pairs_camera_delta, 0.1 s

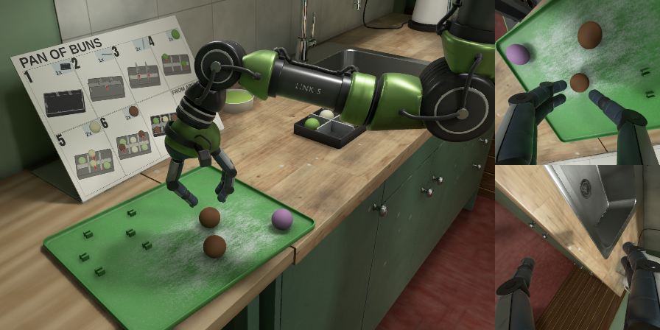R 608 -274 1288, -16 36 92, -21 -92 32, 126, tips 0 -75 146, 12 74 147, -12 74 147. L -72 52 849, 15 84 53, -95 26 -14, 33, tips 0 25 145, 12 -24 146, -12 -25 147. Base. Camera 540, -1 -87 -50

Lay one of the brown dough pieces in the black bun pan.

R: position x=+0 y=+0 z=+0 index index_x=+0 index_y=+0 index_z=+0 middle middle_x=+0 middle_y=+0 middle_z=+0 | L: position x=-3 y=+20 z=+11 grip=+11 thumb thumb_x=+0 thumb_y=+5 thumb_z=+0 index index_x=+0 index_y=-5 index_z=+0 middle middle_x=+0 middle_y=-4 middle_z=+0 | base forward=+0 left=+0 turn_left=+0.0
